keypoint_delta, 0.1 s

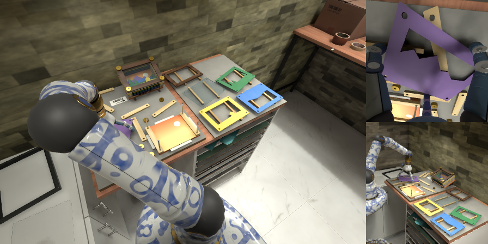R -298 629 427, 6 100 -7, -9 7 99, 142, tips 0 -89 142, 81 45 140, -79 45 141. Base. Camera 663, 0 77 64, 100 0 0

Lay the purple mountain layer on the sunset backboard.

R500496500500500500500501500t500505502i489496505m510496505
